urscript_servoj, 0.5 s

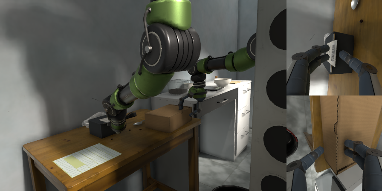R joints -3 2 83 -4 -91 -27, 516 -170 76, 46 27 -85, 73 43 53, 45, tips 0 -32 145, 12 31 147, -12 30 146. L joints 7 -8 76 24 -38 -27, 558 217 79, 95 -15 -27, -29 -11 -95, 21, tips 0 20 145, 12 -19 146, -12 -18 146. Torso joints 707. Base. Camera -295 456 351, 89 -42 -18, -43 -90 -6
servoj([-0.0544, 0.0263, 1.4455, -0.0651, -1.5942, -0.4778]) # right
rq_move(164) # right
set_thumb([0.000, -0.032, 0.145]) # right
set_index([0.012, 0.031, 0.147]) # right
set_middle([-0.012, 0.030, 0.146]) # right
servoj([0.1298, -0.1386, 1.3180, 0.4227, -0.6609, -0.4664]) # left
rq_move(213) # left
set_thumb([0.000, 0.020, 0.145]) # left
set_index([0.012, -0.019, 0.146]) # left
set_middle([-0.012, -0.018, 0.146]) # left
set_torso([0.707])
set_base([0.000, 0.000, 0.0000])

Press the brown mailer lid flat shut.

servoj([-0.0553, 0.0280, 1.4429, -0.0659, -1.5947, -0.4765]) # right
rq_move(162) # right
set_middle([-0.012, 0.031, 0.146]) # right
servoj([0.1336, -0.1233, 1.3068, 0.4210, -0.6705, -0.4681]) # left
rq_move(230) # left
set_thumb([0.000, 0.016, 0.145]) # left
set_index([0.012, -0.015, 0.146]) # left
set_middle([-0.012, -0.014, 0.146]) # left
set_base([0.000, 0.000, 0.0001])
